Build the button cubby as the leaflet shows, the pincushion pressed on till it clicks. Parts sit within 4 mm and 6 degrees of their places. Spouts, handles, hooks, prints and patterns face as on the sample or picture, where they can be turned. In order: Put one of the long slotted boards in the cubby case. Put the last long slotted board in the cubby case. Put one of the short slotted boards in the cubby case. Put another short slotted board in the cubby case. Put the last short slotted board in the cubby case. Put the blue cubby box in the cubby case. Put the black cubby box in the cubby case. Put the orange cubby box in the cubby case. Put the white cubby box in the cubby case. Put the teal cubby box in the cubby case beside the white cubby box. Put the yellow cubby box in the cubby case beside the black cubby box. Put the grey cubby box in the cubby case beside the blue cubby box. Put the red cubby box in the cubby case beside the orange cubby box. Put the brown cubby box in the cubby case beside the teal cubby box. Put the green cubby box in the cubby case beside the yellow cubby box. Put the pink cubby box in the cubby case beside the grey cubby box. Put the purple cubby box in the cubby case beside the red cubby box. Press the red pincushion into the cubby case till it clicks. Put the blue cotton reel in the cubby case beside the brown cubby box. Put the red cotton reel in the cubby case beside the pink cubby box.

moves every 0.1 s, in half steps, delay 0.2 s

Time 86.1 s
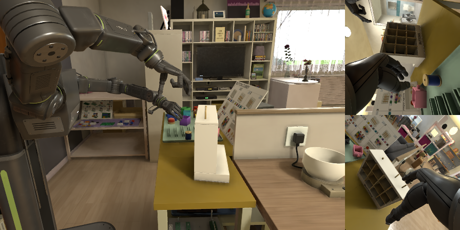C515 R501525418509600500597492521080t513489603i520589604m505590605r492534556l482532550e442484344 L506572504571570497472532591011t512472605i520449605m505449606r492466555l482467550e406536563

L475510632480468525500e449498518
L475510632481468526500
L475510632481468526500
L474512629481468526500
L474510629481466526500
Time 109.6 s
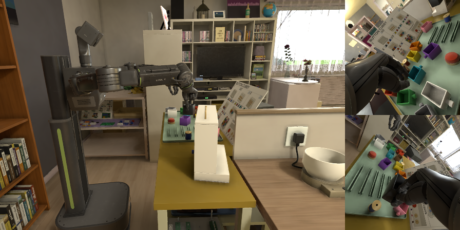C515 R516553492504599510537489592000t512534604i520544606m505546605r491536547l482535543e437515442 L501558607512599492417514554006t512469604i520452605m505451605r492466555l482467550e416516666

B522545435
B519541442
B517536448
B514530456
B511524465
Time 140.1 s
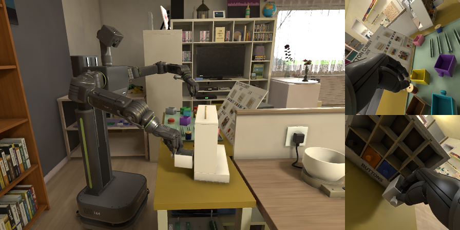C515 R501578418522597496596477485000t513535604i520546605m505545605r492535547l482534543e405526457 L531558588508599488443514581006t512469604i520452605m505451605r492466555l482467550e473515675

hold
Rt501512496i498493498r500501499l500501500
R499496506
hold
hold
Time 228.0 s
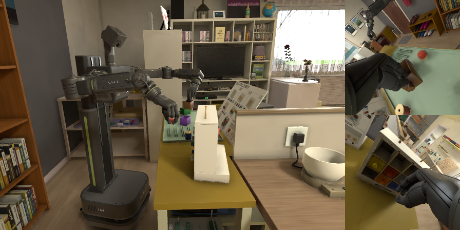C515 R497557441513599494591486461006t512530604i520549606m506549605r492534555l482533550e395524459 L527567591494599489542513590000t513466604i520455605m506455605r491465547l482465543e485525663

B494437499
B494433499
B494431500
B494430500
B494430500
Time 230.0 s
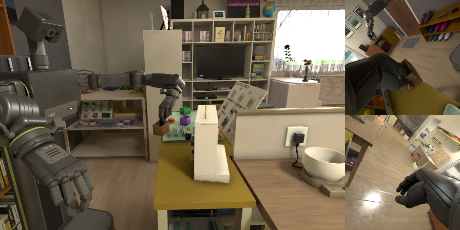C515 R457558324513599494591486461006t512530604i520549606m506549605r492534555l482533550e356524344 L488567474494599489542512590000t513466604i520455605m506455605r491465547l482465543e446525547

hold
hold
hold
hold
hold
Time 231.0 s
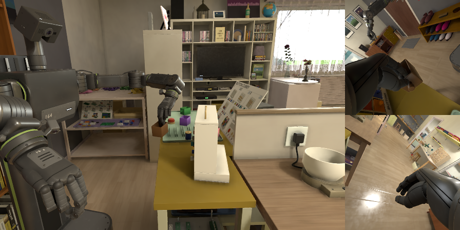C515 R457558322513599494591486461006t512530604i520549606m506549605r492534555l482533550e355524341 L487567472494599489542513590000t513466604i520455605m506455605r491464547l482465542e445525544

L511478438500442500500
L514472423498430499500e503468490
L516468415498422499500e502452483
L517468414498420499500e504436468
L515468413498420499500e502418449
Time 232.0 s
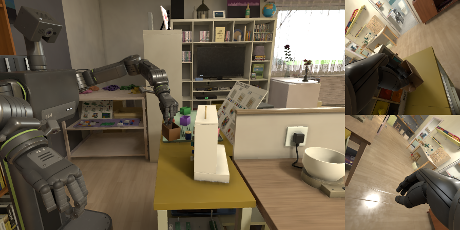C515 R457558322513599494591486461006t512530604i520549606m506549605r492534555l482533550e355524341 L494557440505599490448511585000t513466604i520455605m506455605r491464547l482465542e446504532

L519466415499420497500e486494370
L521472427499420497500e484514373
L523480444499426497500e480524380
L521486466500440496500e484532407
L514490483500458496500e494536435
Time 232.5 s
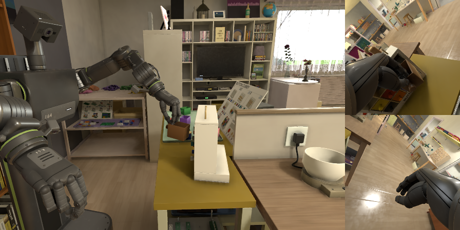C515 R457558322513599494591486461006t512530604i520549606m506549605r492534555l482533550e355524341 L498551422509599495409511540000t513466604i520455605m506455605r491464547l482465542e442495505

L507496495501476498500
hold
hold
L498498504
hold
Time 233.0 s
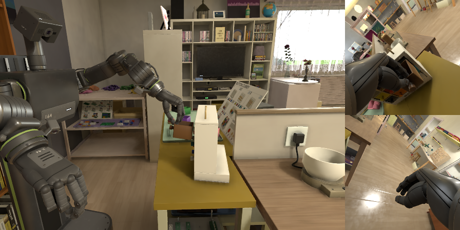C515 R457558322513599494591486461006t512530604i520549606m506549605r492534555l482533550e355524341 L501550418511599498402512516000t513466604i520455605m506455605r491464547l482465542e440500492

hold
hold
hold
L500498504
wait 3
L496500503498500495500
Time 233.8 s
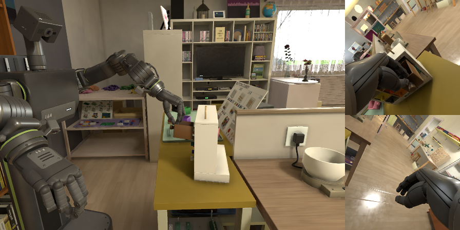C515 R457558322513599494591486461006t512530604i520549606m506549605r492534555l482533550e355524341 L502550418512599498402512516000t513466604i520455605m506455605r491464547l482465542e440501492

L496500503498502492500e504504505
L498500504499502486500
L501500503498504483500e509510509
L506498501
L511498501498502492500e508522502
L511500501e506524497
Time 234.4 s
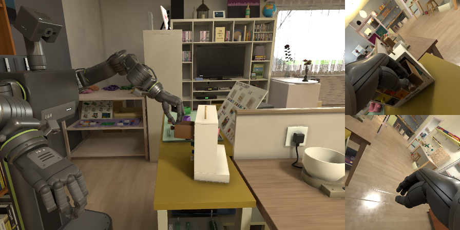C515 R457558322513599494591486461006t512530604i520549606m506549605r492534555l482533550e355524341 L502550418519598497403519517000t513466604i520455605m506455605r491464547l482465542e440500494

L511500501e505522496
L506498501501500498500e503518495
Le501510494
hold
L498498504
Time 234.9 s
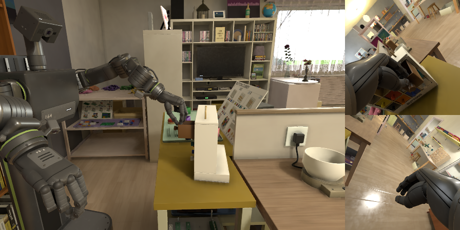C515 R457558322513599494591486461006t512530604i520549606m506549605r492534555l482533550e355524341 L505550418522597496404522518000t513466604i520455605m506455605r491464547l482465542e442504494

hold
hold
L505498503499500497500
L515498501497502494500
L528500499496502482500e506526494
L538500498494500469500e508538498
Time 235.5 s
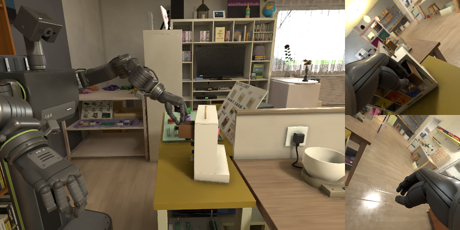C515 R457558322513599494591486461006t512530604i520549606m506549605r492534555l482533550e355524341 L505550418523597496404523518000t513466604i520455605m506455605r491464547l482465542e442504494

L533502497495500463500e509540500
L523500499493500462500t501492497i499504498m499505497
L511498501493498467500t500497499i500501499m500502499
L504494502492494473500t500501500i500499500m500499500
L498492504493494476500t500502500i500499500m500499500
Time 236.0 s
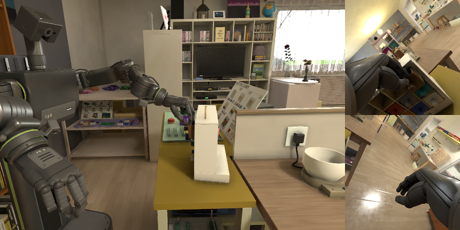C515 R457558322513599494591486461006t512530604i520549606m506549605r492534555l482533550e355524341 L513550417544589493412545517000t513466604i520454605m505455605r491464547l482465542e444510494

L496490503495498475500t500502500i500499500m500498500
L495486504497500480500i500499500
L494484503498500487500
L488488505i500498500m500499500r500500501l500500502
L479496505t500501500i500499500m500499500r500502505l500501502
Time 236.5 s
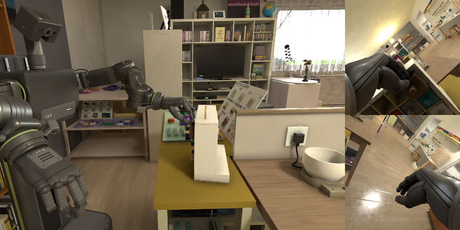C515 R457558322513599494591486461006t512530604i520549606m506549605r492534555l482533550e355524341 L513548416560580490421560513004t513469604i520453605m506453605r491464547l482465542e444511495

L465504506r500501504l501502505
L455512508500500504500r500502506l500501503
L455524508501500510500l501502503e501496507
L465534506502500517500r500501504l501501502
L486536504504500518500r500500502l501501502
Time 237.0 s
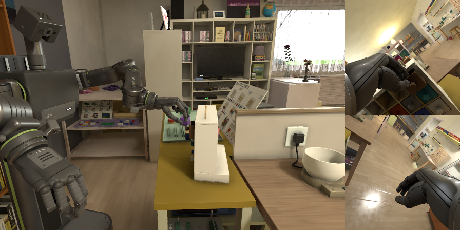C515 R457558322513599494591486461006t512530604i520549606m506549605r492534555l482533550e355524341 L507548417560579490422561513006t513470604i520451605m506452605r491466552l482467547e445510497

L506532501502500517500
L526520498502500513500r500500501l500500501
L533508497
L530500498
L519500499l500499501
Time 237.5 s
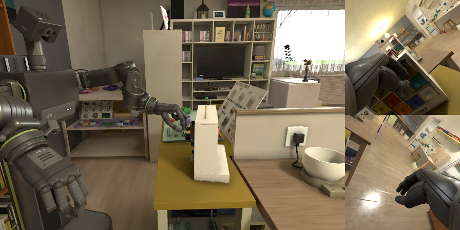C515 R457558322513599494591486461006t512530604i520549606m506549605r492534555l482533550e355524341 L507555417550586492415551514006t513470604i520451605m506452605r492466555l482468549e445512497

L509498500
Lm500499500
hold
hold
hold
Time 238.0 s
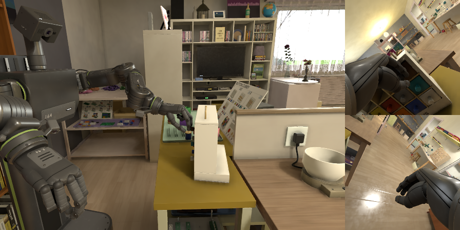C515 R457558322513599494591486461006t512530604i520549606m506549605r492534555l482533550e355524341 L510556417550586492415550514006t513470604i520451605m505451605r492466556l482467550e444514495

hold
L492494507t500503500i500498500m500498500
L485488515
L480486537499496502500i500498500e505478532
L479490564498492504500e510476553
L486502597500488504500e513478573
L495510620499486506500e513486593
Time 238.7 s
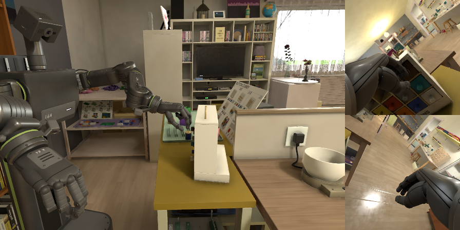C515 R457558322513599494591486461006t512530604i520549606m506549605r492534555l482533550e355524341 L509554419550586492415550513010t513472604i520450605m505449605r492466556l482467550e445512498

L500516632499486506500e510492603
L502518635499484506500e505496605
L501518637499484506500e499498604
L503518638499484506500e493502601
L503520638499484506500e487502600
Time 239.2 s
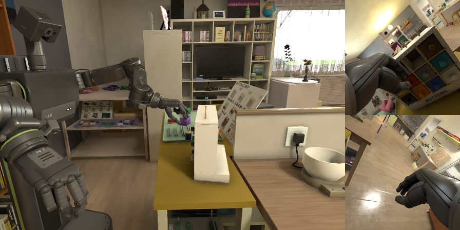C515 R457558322513599494591486461006t512530604i520549606m506549605r492534555l482533550e355524341 L508556443547588495412547504011t513473604i520449605m505449605r492466556l482467550e448508518

L503520638499484506500e482504597
L501520637501484507500e477504594
L501518637500484509500
L502518635499484506500
L504518636499484506500e463512587
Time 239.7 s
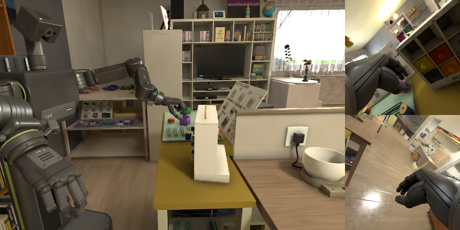C515 R457558322513599494591486461006t512530604i520549606m506549605r492534555l482533550e355524341 L509561476543590501410543492011t513473604i520449605m505449605r492466556l482467550e443509545

L504520636499484506500e458512582
L502518635499484506500e457514577
L502518635499484506500e453520575
L502518635499484506500e448516572
L502520635499484506500e447516565
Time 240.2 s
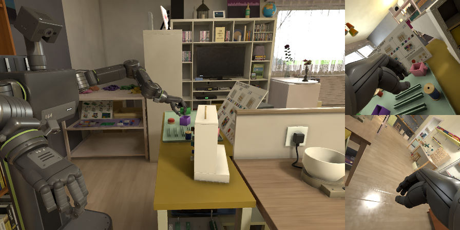C515 R457558322513599494591486461006t512530604i520549606m506549605r492534555l482533550e355524341 L510565503539592504410539482011t513473604i520449605m505449605r492466556l482467550e436511561

L502518635499484506500
L502518635499484506500
L502518635500484504500
L500518634500484504500
L503518633500484504500
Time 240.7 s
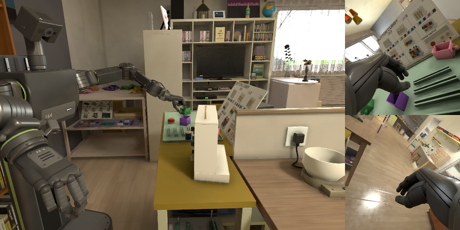C515 R457558322513599494591486461006t512530604i520549606m506549605r492534555l482533550e355524341 L511569533534594507411534471011t513473604i520449605m505449605r492466556l482467550e424516577

L503518633499484506500
L503518633499484506500
L502518635499484506500
L500518634500484504500
L500518634500484504500
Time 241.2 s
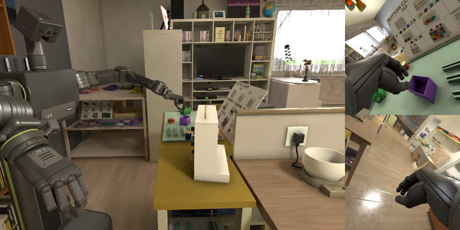C515 R457558322513599494591486461006t512530604i520549606m506549605r492534555l482533550e355524341 L512574566528596510414529459011t513473604i520449605m505449605r492466556l482467550e412521586

L501518632500484504500
L502518635500484504500
L503516633500484504500
L503516629500484504500
L502514619500484504500
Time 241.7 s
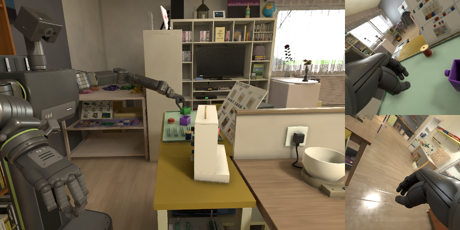C515 R457557322513599494591486461006t512530604i520549606m506549605r492534555l482533550e355524341 L513578593523597512417526450011t513473604i520449605m505449605r492466556l482467550e410523587

L502512594501488503500
L501508566501492503500
L502502535
L499498515500498500500
hold
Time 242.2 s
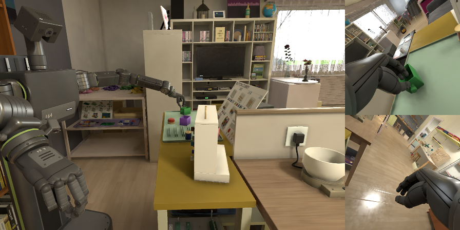C515 R457557322513599494591486461006t512530604i520549606m506549605r492534555l482533550e355524341 L513582617518597513422522442011t513473604i520449605m505449605r492466556l482467550e415525584

hold
hold
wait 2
L499500497
L498500495
hold
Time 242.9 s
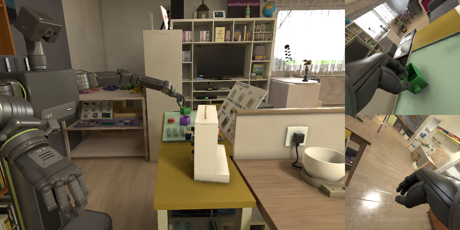C515 R457557322513599494591486461006t512530604i520549606m506549605r492534555l482533550e355524341 L514582619518597513422522441011t513473604i520449605m505449605r492466556l482467550e416525583

hold
hold
L500508500
L500520500
L500528500
L500530500
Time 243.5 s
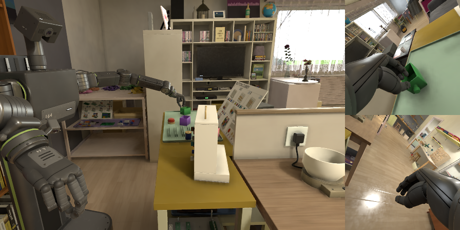C515 R457557322513599494591486461006t512530604i520549606m506549605r492534555l482533550e355524341 L514583618518597513422522441011t513473604i520449605m505449605r492466556l482467550e416525583

L500520500
hold
hold
Lt500499501i500503500m500503500
Lt500497501i500505500m500505500
